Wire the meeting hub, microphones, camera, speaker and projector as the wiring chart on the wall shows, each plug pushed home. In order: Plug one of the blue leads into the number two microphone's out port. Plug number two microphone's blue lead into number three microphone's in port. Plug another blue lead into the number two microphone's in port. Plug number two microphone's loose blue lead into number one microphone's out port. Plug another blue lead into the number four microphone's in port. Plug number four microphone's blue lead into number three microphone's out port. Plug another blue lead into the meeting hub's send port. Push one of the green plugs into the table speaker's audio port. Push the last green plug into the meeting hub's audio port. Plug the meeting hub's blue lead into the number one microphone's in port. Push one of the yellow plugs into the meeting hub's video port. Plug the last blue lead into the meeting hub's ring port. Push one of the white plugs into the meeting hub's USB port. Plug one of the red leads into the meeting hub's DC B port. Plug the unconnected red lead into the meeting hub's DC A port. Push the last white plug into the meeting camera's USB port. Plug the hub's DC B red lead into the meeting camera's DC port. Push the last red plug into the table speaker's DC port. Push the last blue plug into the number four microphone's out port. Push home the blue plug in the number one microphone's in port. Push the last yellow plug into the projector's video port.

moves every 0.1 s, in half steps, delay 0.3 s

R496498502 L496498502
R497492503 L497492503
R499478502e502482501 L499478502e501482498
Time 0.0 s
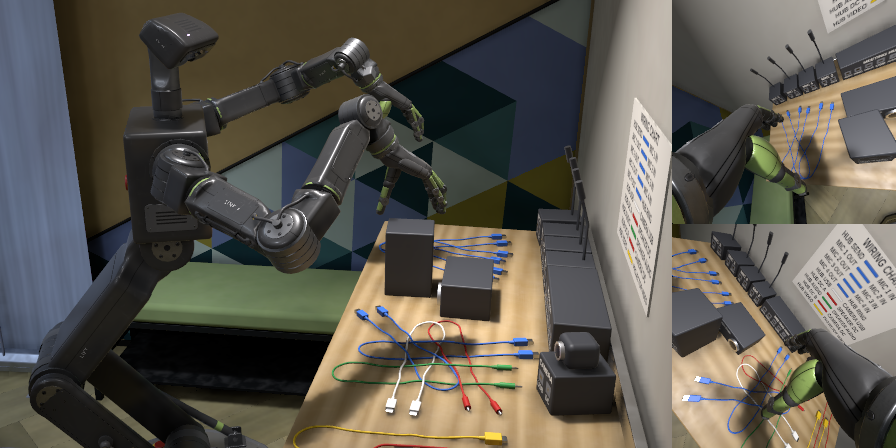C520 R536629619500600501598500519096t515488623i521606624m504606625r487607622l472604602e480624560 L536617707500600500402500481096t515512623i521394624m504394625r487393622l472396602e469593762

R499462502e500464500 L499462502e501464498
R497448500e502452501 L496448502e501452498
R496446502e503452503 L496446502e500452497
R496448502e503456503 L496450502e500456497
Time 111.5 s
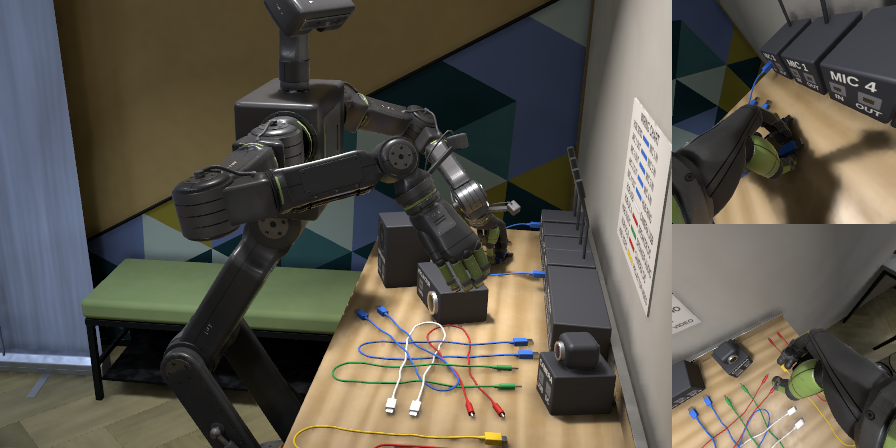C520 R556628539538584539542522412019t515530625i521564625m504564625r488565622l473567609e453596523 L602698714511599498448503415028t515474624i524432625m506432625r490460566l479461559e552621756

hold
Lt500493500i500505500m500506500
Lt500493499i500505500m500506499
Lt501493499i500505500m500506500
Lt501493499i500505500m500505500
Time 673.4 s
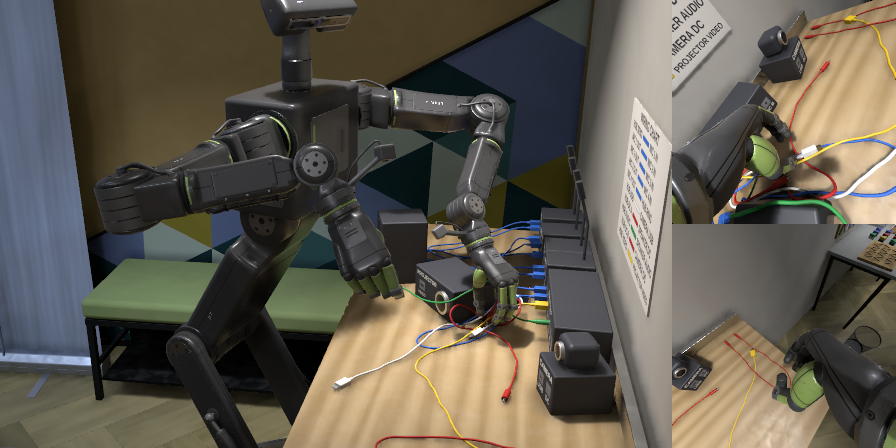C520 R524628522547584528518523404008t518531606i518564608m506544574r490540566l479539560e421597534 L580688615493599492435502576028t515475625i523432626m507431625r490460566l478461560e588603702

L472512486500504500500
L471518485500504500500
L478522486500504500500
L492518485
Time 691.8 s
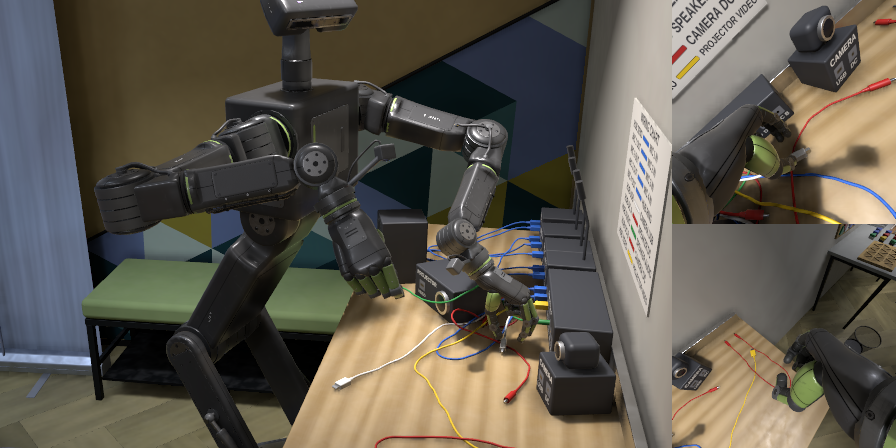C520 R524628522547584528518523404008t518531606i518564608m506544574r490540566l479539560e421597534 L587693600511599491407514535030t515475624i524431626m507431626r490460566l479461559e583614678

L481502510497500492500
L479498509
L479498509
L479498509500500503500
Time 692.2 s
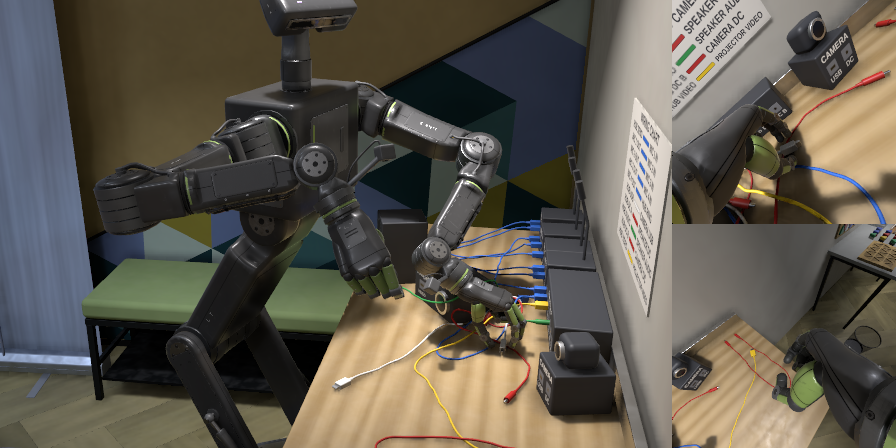C520 R524628522547584528518523404008t518531606i518564608m506544574r490540566l479539560e421597534 L583696600527596489410529532030t515475624i524431626m507431626r490460566l479461559e580619673

L479500509502500504500
L482500508502500507500
L486500507502500507500t501500500
L490500505502500504500t501501500
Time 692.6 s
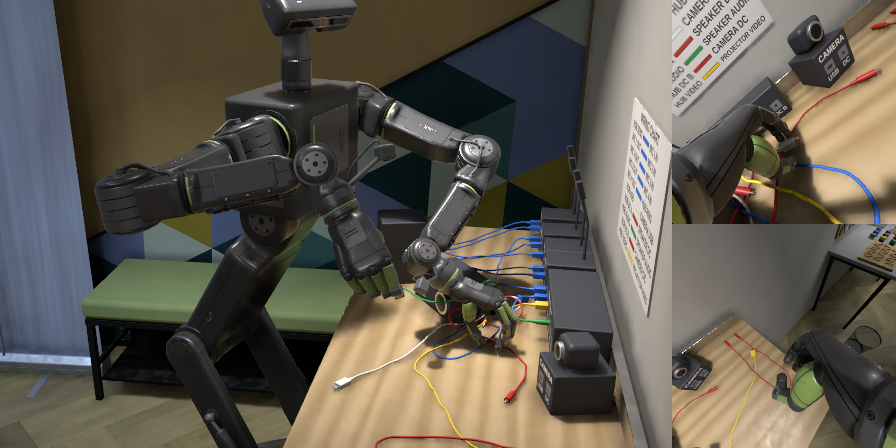C520 R524628522547584528518523404008t518531606i518564608m506544574r490540566l479539560e421597534 L579696602528595488410530531030t515475624i524431626m507431626r490460566l479461559e579620672

hold
hold
L499498502t501503501
L499496502499500502500
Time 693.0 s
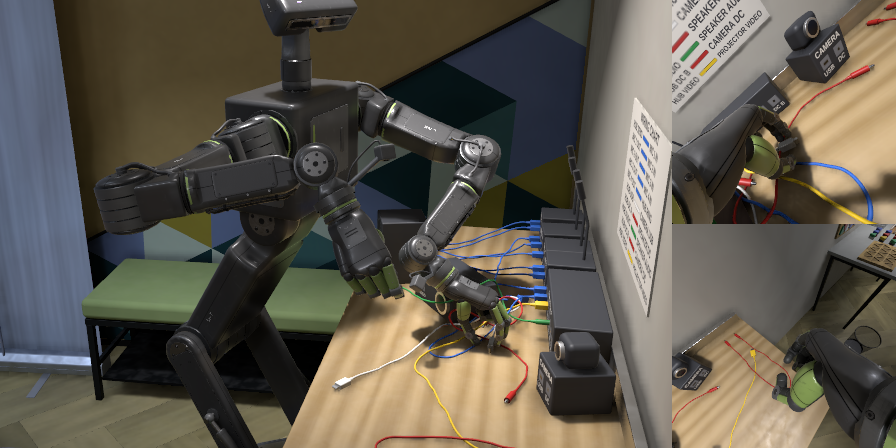C520 R524628522547584528518523404008t518531606i518564608m506544574r490540566l479539560e421597534 L576696603524597490409526532028t515474624i524431626m507431626r490460566l479461559e579620672

L503488503502500507500
L509480502504500511500t502503501
L522472506506500518500t501501500
L531470511509500523500t500499500
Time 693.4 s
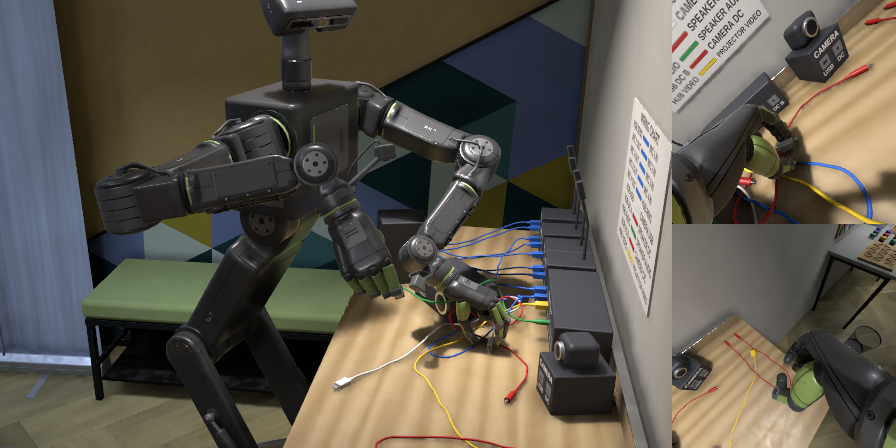C520 R524628522547584528518523404008t518531606i518564608m506544574r490540566l479539560e421597534 L576696603524597490409526532028t514474624i524431626m507431626r490460566l479461559e579620672

L531474513509500523500
L523480510506500518500
L513486506502500510500
hold
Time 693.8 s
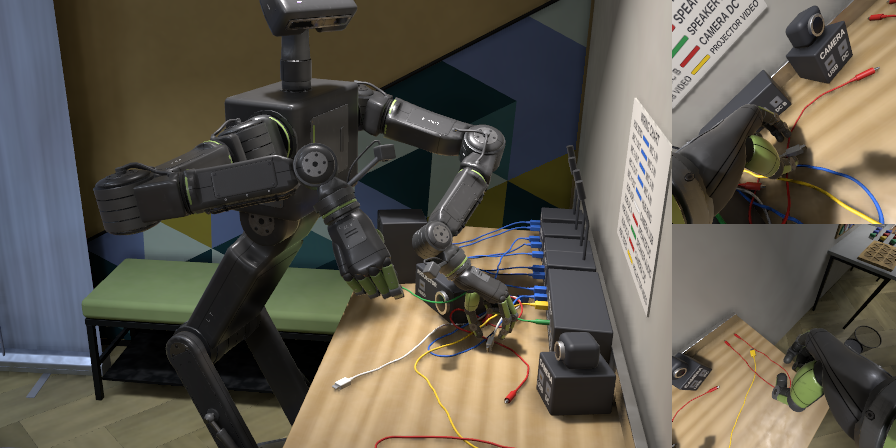C520 R524628522547584528518523404008t518531606i518564608m506544574r490540566l479539560e421597534 L579691604511599495406512533031t516476625i524431626m507431626r490460566l479461559e583614677

hold
hold
hold
L505504485497504500500
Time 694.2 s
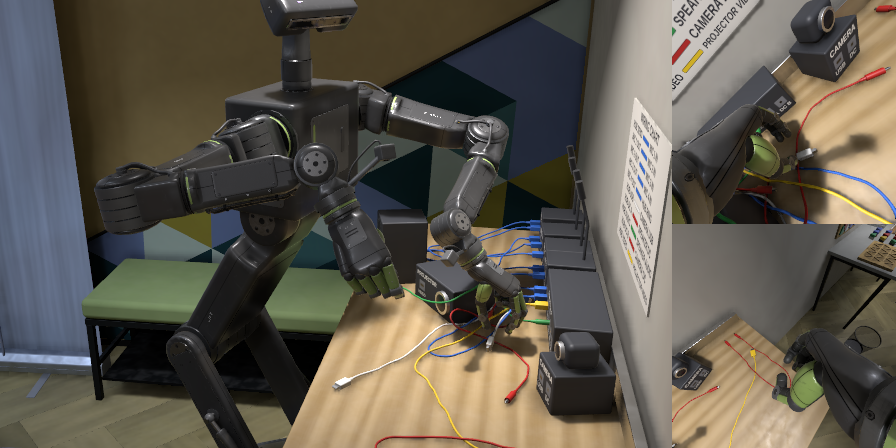C520 R524628522547584528518523404008t518531606i518564608m506544574r490540566l479539560e421597534 L583689605503600498406503533029t516475625i524431626m507431626r490460566l479461559e584611680

L511510469496508502500
L513514458495510503500
L515516455493510502500
L513520466494508500500
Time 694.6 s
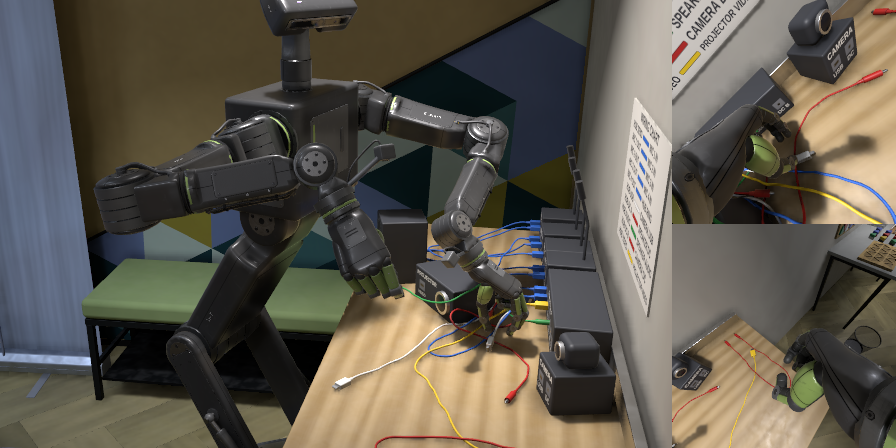C520 R524628522547584528518523404008t518531606i518564608m506544574r490540566l479539560e421597534 L583690602502600496406503535029t516475625i524431626m507431626r490460566l479461559e584611680

L509524484496504502500
L506522502
L507516517
L513508527498500499500
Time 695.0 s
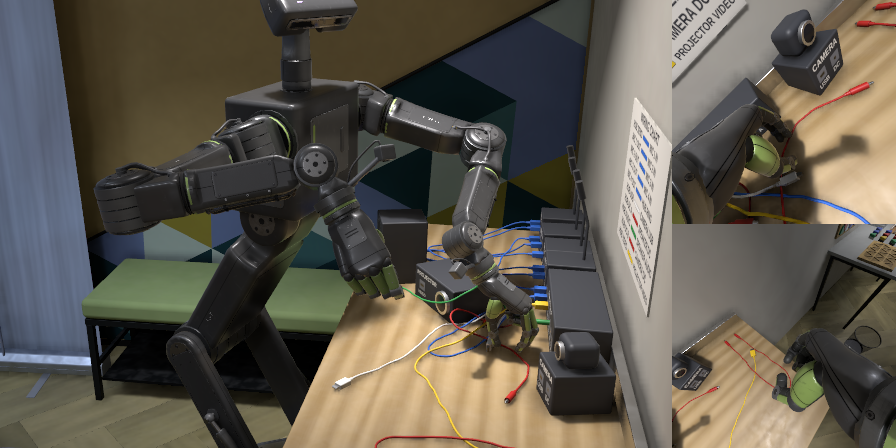C520 R524628522547584528518523404008t518531606i518564608m506544574r490540566l479539560e421597534 L586694594500600493409503541029t516475625i524431626m507431626r490460566l479461559e582614676

L515502532
L515498534
L514496536
L509490529
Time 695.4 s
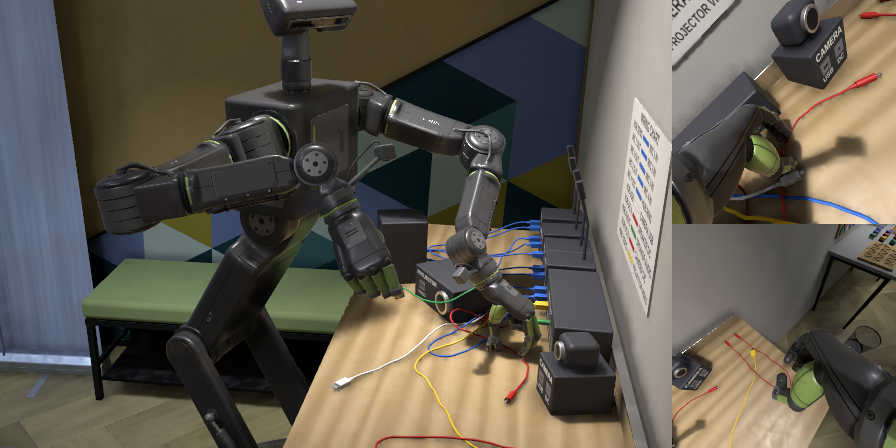C520 R524628522547584528518523404008t518531606i518564608m506544574r490540566l479539560e421597534 L588697597500600492409503541029t516475625i524431626m507431626r490460566l479461559e582616678

L504480522
L491474519499500502500
L482474521497500503500
L478484526497500503500
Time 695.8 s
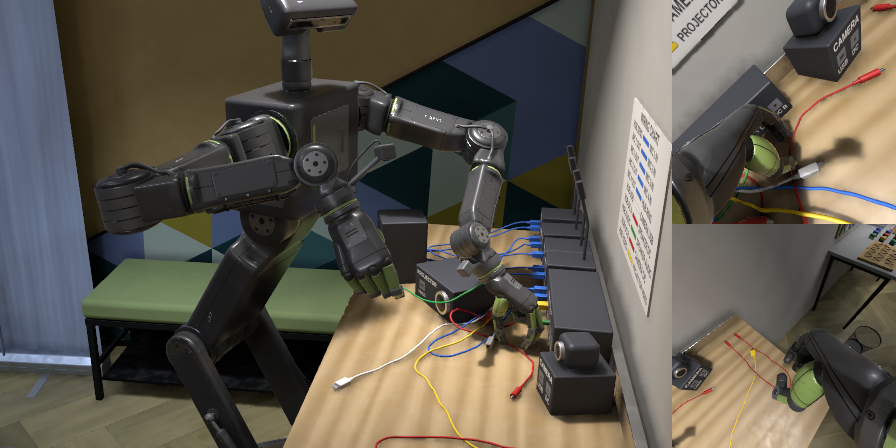C520 R524628522547584528518523404008t518531606i518564608m506544574r490540566l479539560e421597534 L591696603500600492409503541029t516475625i524431626m507431626r490460566l479461559e585614684

L479494527497500503500
L486500519497500503500
hold
hold
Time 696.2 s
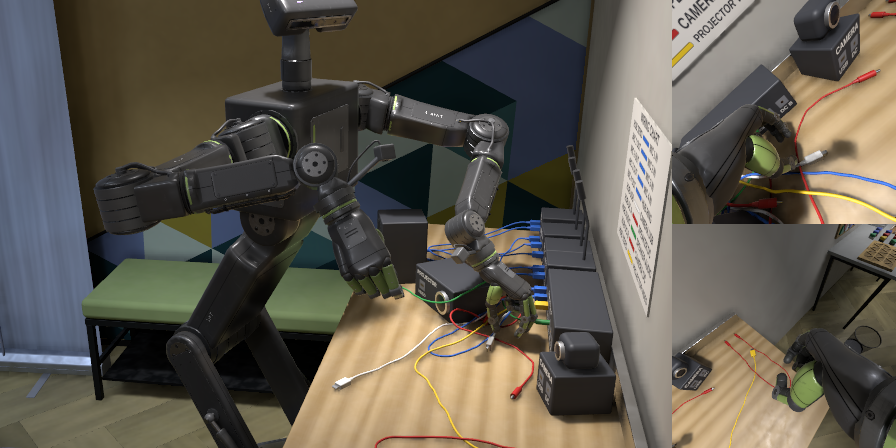C520 R524628522547584528518523404008t518531606i518564608m506544574r490540566l479539560e421597534 L587692608498600490409502541029t516475625i524431626m507431626r490460566l479461559e586612689

hold
hold
hold
hold
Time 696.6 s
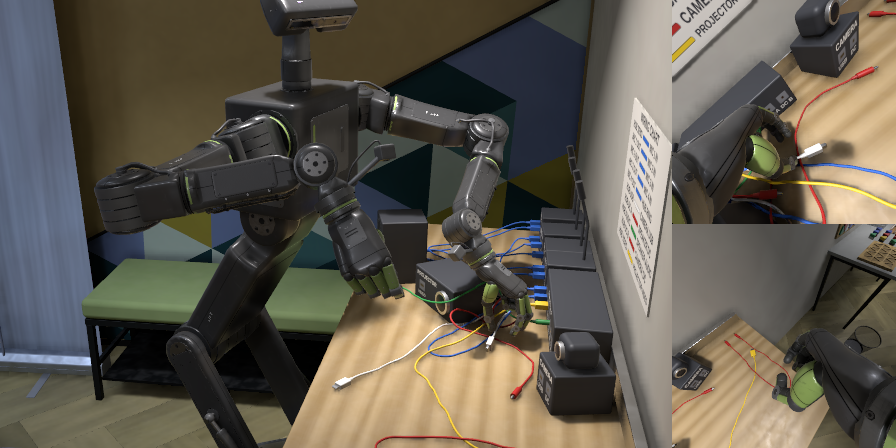C520 R524628522547584528518523404008t518531606i518564608m506544574r490540566l479539560e421597534 L586693609497599489409502541029t516475625i524431626m507431626r490460566l479461559e586612691

Rt500497505i499504506
Rt500486514i497516515
Rt501470518i497532516
Rt498464511i499535508
Rt498471503
Rt497485498i501510498
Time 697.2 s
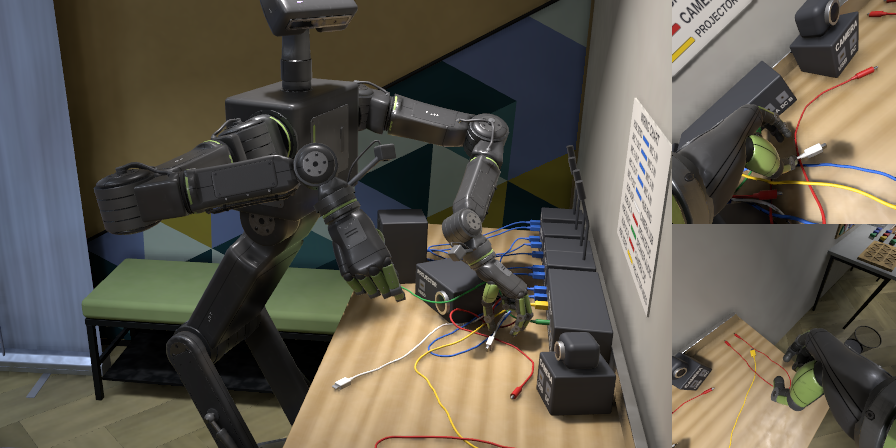C520 R524628522547584528518523404022t518522616i515575620m506544574r490540566l479539560e421597534 L586692609497599490409502541029t516475625i524431626m507431626r490460566l479461559e586612691

hold
hold
hold
hold
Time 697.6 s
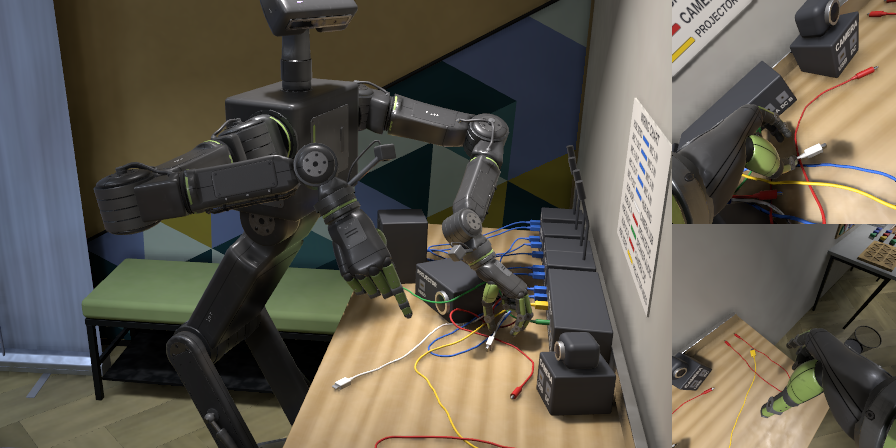C520 R524628522547584528518523404070t516489623i515605624m506544574r490540566l479539560e421597534 L586692609497599490409502541029t516475625i524431626m507431626r490460566l479461559e586612691

R508508515500496500500t500508502i500492502
R516520530501490498500t500511502i500489502
R530532547504484498500
R541542562507478498500i500495500
R549550574507474498500t500503500i500496500
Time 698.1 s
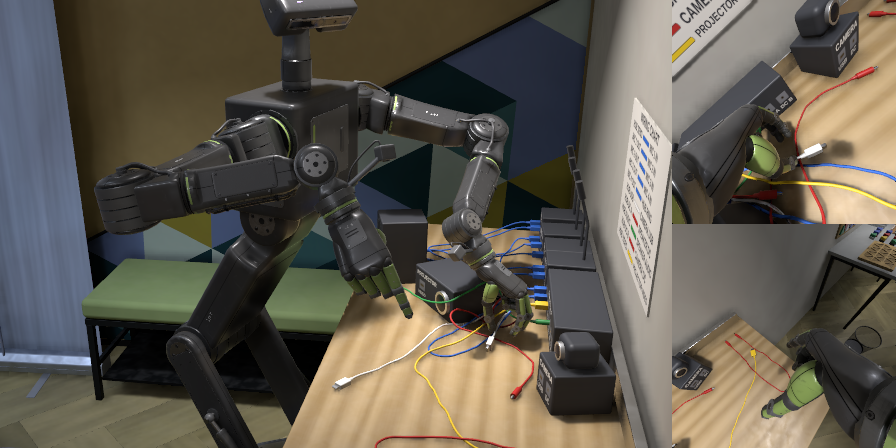C520 R525629523547584529519523404069t515489623i515604624m506544574r490540566l479539560e421597534 L586692609497599490409502541029t516475625i524431626m507431626r490460566l479461559e586612691

R551550579507472498500t500503500i500496500
R553548580508472499500t500503500i500495500
R554546581508472499500t500503500i500496500
R554542581508470499500t500503500i500496500e577492482
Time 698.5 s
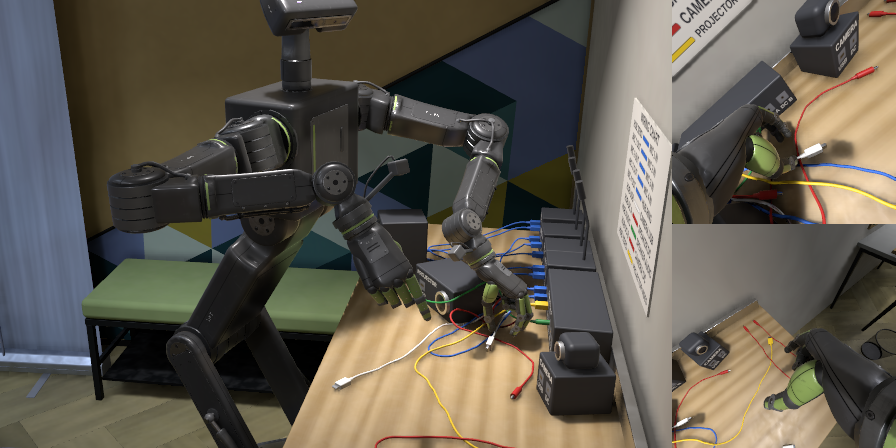C520 R533638535542582539533526409054t515499625i515593625m506544574r490540566l479539560e427596531 L586692609497599490409502541029t516475625i524431626m507431626r490460566l479461559e586612691

R554540584508470499500t500503500i500496500e587492485
R556542583507470498500t500503500i500496500e591498489
R554548581507472501500t500503500i500496500e592506492 L499498504
R553554580507472501500t500503500i500495500e596514499
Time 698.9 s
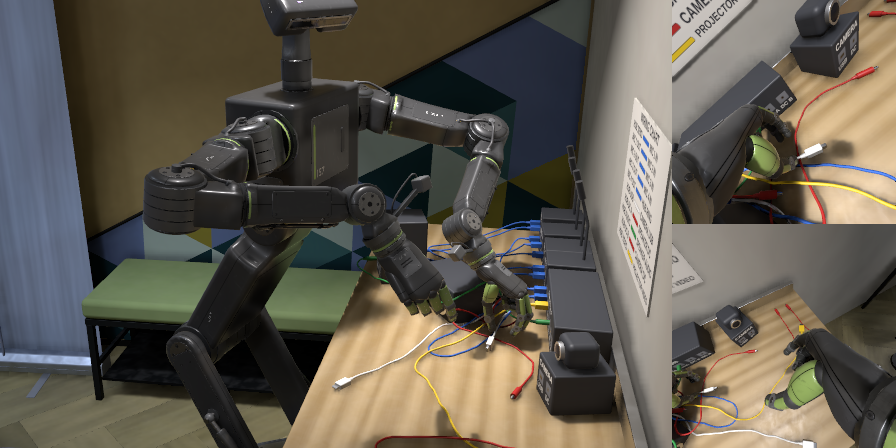C520 R545649553532579553552532421048t515503625i515588626m506544574r490540566l479539560e442594527 L586692609497599490409502541029t516475625i524431626m507431626r490460566l479461559e586612691

R551560576507474501500t500503500e595520506
R546570569506476500500t500503500i500495500e590530512
R543574566506478500500t500503500i500495500e588536518
R540576564504480501500t500503500i500495500
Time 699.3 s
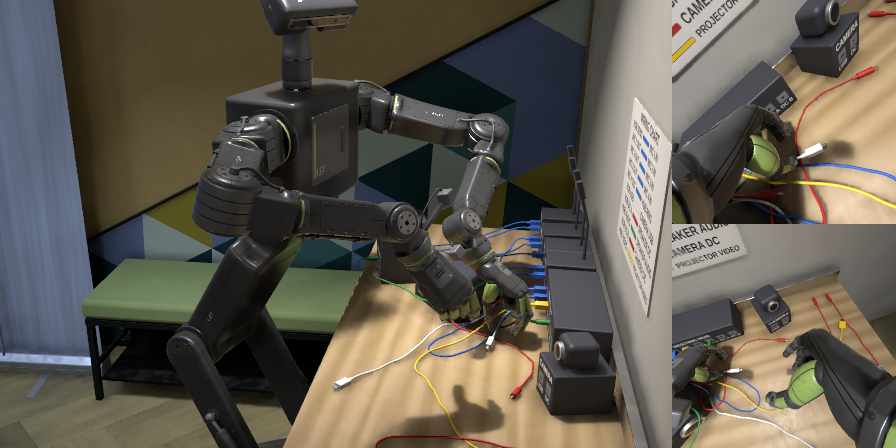C520 R556659570519575563567537436042t515506625i515582626m506544574r490540566l479539560e462595525 L586692609497599489409502541029t516475625i524431626m507431626r490460566l479461559e586612691

R539576562504484501500t500503500i500495500
R536566563503488500500t500504500i500495500
R531552559500492500500t500504500i500495500
R525536548500496500500t500504500i500495500
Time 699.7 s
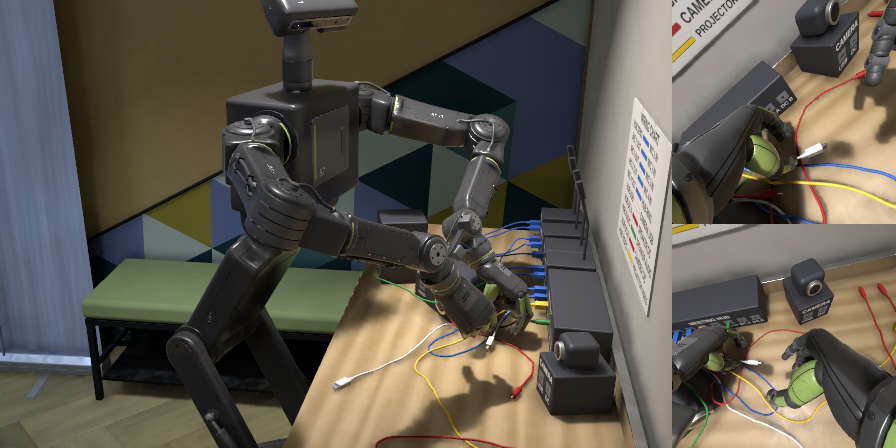C520 R566675585507572569577540450035t515510625i515576626m506544574r490540566l479539560e481602528 L586692609497599490409502541029t516475625i524431626m507431626r490460566l479461559e586612691

R515520532t500505500i500494500
R507508517t500505500i500494500
Rt500505500i500494500
Rt500506500i500494500
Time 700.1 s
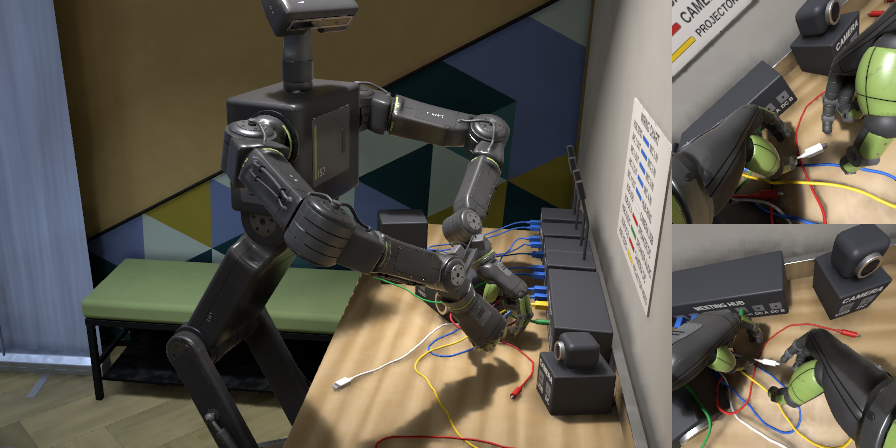C520 R573687597502571570580541457028t515514625i515571626m506544574r490540566l479539560e494611535 L586692609497599489409502541029t516475625i524431626m507431626r490460566l479461559e586612691

Rt500506500i500494500
Rt500506500i500494500
Rt500506500i501494500
Rt500506500i501494500
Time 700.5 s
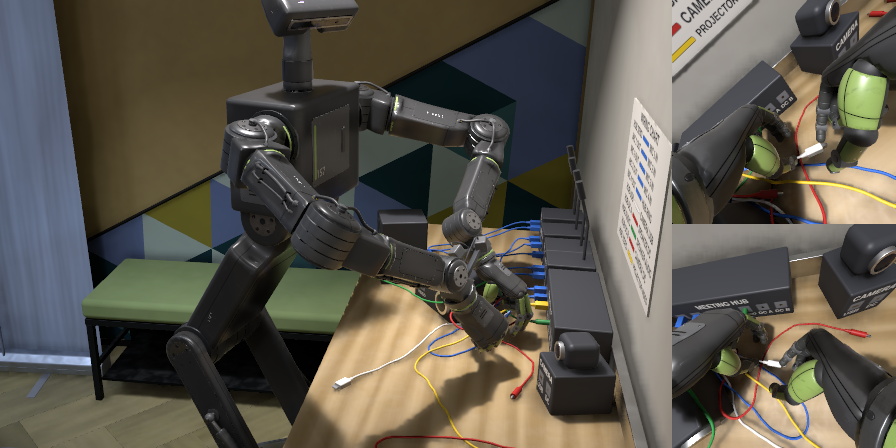C520 R574689599502571570580541456018t515520625i516564626m506544574r490540566l479539560e496612536 L586692609497599489409502541029t516475625i524431626m507431626r490460566l479461559e586612691

Rt500506500i501494500
Rt500506499i501494499
Rt499506499i500496499
R497498503t500506500
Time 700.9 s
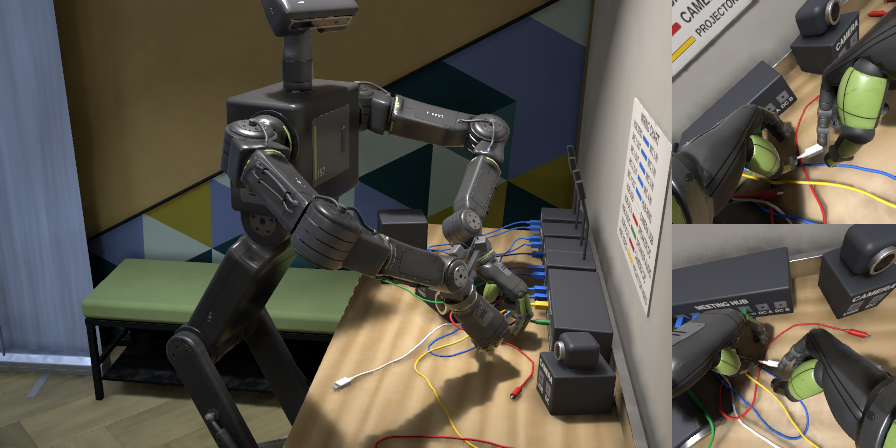C520 R574689599502571570580541456008t515527625i516556626m506544574r490540566l479539560e496612536 L586692609497599489409502541029t516475625i524431626m507431626r490460566l479461559e586612691

hold
Rt500504500
Rt500505500
Rt500505500
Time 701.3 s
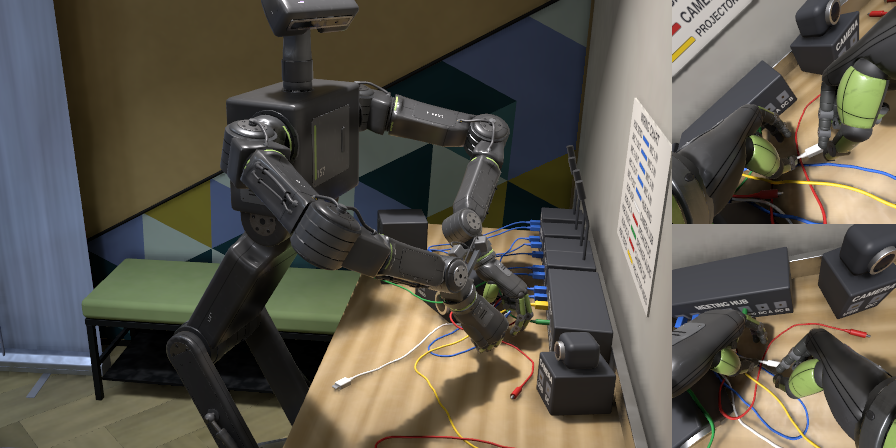C520 R574689599502571570580541456000t515534624i517551625m506544574r490540566l479539560e496612536 L586692609497599489409502541029t516475625i524431626m507431626r490460566l479461559e586612691

Rt500505500
R502500504t500507498i501493498
R510504506t501511496i502488496m500500497r500500497l500500497
R513508509t501504498i501494498l501500497
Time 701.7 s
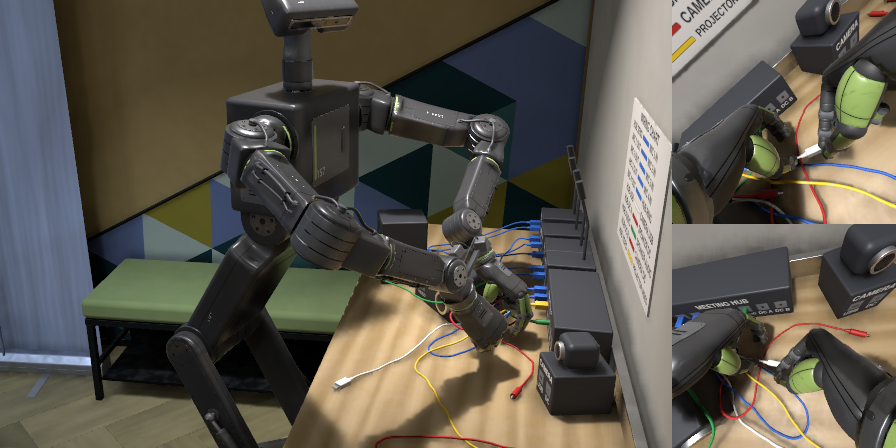C520 R574689599502571570580541456000t515539625i517552626m506544574r490540566l479539560e496612536 L586692609497599489409502541029t516475625i524431626m507431626r490460566l479461559e586612691

R508512507t501505498m500500497r500500497
R500516503t500504499i500499499m500500497r500501498l500500498
R497516500t500504499i500501500m500500499r500501500l500501500
R499510502m500500501r500500501l500500501
